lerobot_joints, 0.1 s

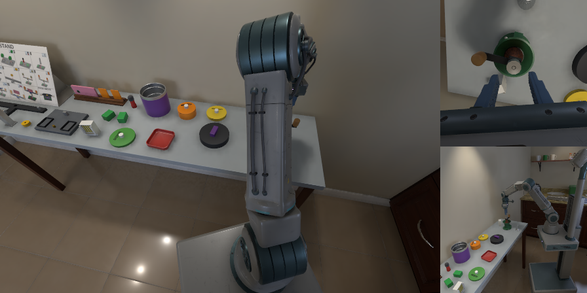R joints 3 33 -39 93 23 62 139, 520 -268 1007, 0 0 -100, 13 99 0, 46. Torso joints 509. Base. Head -15 51. Camera -3 130 1515, 61 -16 -78, -26 -97 0
{"j1.pos": 2.5, "j2.pos": 33.0, "j3.pos": -39.3, "j4.pos": 93.0, "j5.pos": 23.0, "j6.pos": 61.9, "j7.pos": 139.3, "grip.pos": 42, "t1.pos": 508.8, "forward.pos": 0.0, "left.pos": 0.0, "turn_left.pos": 0.0, "pan.pos": -14.9, "tilt.pos": 51.0}

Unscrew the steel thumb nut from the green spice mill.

{"j1.pos": 3.1, "j2.pos": 33.8, "j3.pos": -38.4, "j4.pos": 93.8, "j5.pos": 23.4, "j6.pos": 60.4, "j7.pos": 137.5, "grip.pos": 42, "t1.pos": 508.7, "forward.pos": 0.0, "left.pos": 0.0, "turn_left.pos": 0.0, "pan.pos": -14.9, "tilt.pos": 50.8}
